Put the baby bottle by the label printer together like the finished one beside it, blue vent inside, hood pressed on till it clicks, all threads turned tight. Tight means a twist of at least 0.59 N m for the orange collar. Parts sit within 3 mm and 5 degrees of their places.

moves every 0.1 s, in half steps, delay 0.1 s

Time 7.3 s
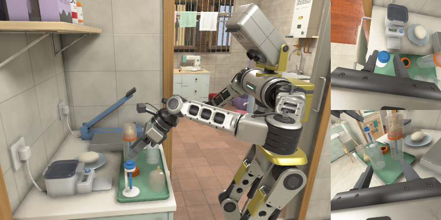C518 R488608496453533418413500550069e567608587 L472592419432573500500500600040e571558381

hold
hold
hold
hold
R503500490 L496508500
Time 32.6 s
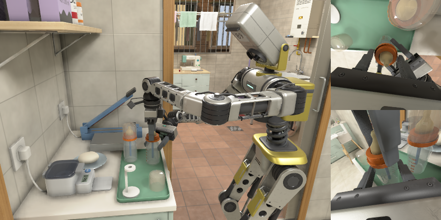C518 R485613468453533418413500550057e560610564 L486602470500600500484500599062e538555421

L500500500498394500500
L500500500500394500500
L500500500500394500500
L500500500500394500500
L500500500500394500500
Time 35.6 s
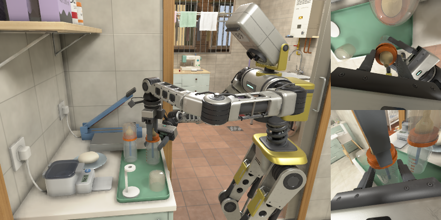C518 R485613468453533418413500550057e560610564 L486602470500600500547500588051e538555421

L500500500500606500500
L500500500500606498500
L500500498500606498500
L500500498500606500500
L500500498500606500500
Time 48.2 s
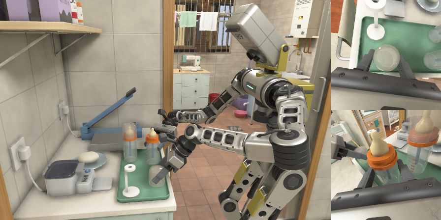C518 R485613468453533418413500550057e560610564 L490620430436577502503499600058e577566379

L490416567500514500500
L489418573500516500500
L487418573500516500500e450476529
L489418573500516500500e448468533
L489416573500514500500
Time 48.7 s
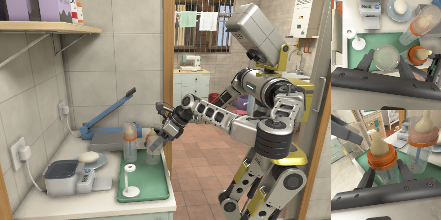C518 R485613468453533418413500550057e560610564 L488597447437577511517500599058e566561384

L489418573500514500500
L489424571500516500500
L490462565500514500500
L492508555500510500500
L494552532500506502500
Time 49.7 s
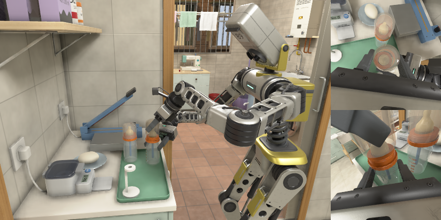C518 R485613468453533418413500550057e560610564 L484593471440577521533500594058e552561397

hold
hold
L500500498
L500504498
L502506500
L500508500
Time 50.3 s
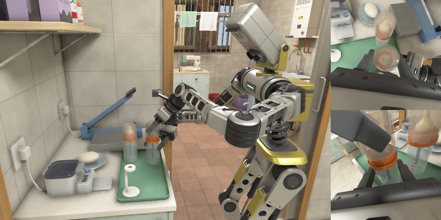C518 R485613468453533418413500550057e560610564 L484594471440577521533500594058e553562397

L500512500
L500518500
L500522500
L500522500e502502498
L502524500500500498500
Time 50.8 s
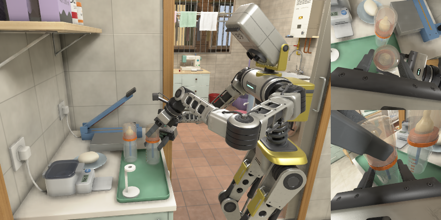C518 R485613468453533418413500550057e560610564 L484597471439577521533500594058e553563397

L502532500
L502536500
R500500500 L502540500
hold
hold
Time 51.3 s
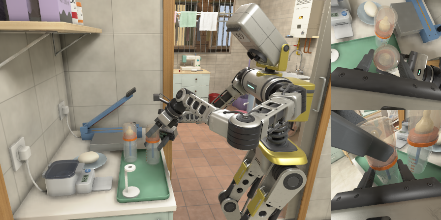C518 R485613468453533418414500550057e560610564 L484597471437575522533500594058e553563396

L502526498
L502512498
L502502500
L502496500
hold
L502494500
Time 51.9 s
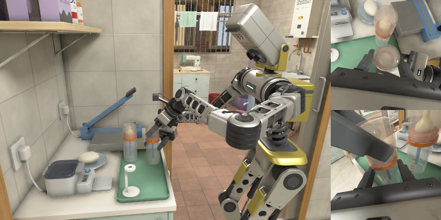C518 R486613468453533418413501550057e560610564 L484597471439577521533500594058e553563397

hold
hold
L500500500500500500500
hold
hold
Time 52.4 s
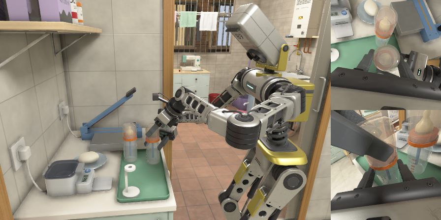C518 R485613468453533418413501550057e560610564 L484597471439576521533500594058e553563397

hold
L500500500500500500500
hold
hold
hold
L500498500500500500518
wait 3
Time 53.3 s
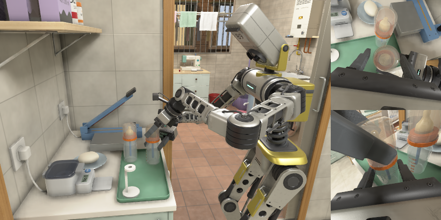C518 R485613468453533418413500550057e560610564 L484597471439576521533500594076e553563397

R500500500500500500512
L504494498
L508482497500500498500
L520464493
L533448488500502498500
R502498506 L547436483
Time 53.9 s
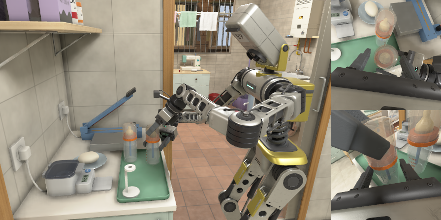C518 R485613468453533418413500550069e560610564 L487591469440577521533500594076e555559394

R507494514 L557430480
R518488531 L559432480
R527480548 L553438483
R536472564 L541452487
R541466571 L527468490
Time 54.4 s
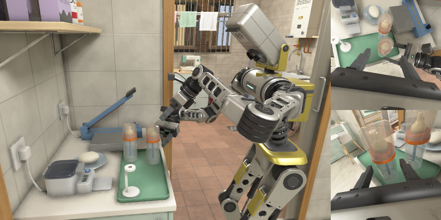C518 R490610477453533418413500550069e564611574 L502573464440577522534500594076e561552388

R539462570 L514484495
R534460560
R527466544 L500500500
R516478529
R507488516
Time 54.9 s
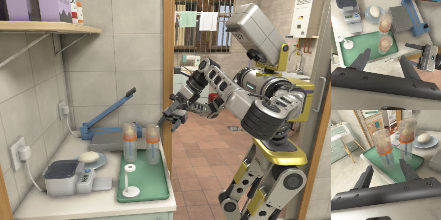C518 R499601492453533418413500550069e570610587 L504570463440577522534500594076e562551388

hold
hold
hold
hold
hold
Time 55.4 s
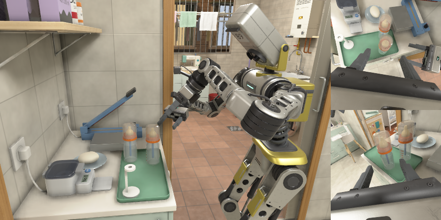C518 R500599494453533418413500550069e570609589 L504570463440577522534500594076e562551388

hold
hold
hold
hold
hold
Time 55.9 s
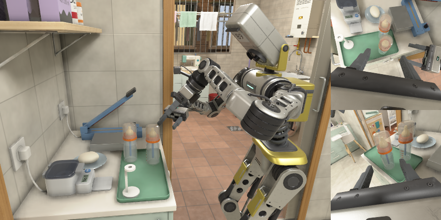C518 R500599494453533418413500550069e570609589 L504570463440577522534500594076e561551388

done
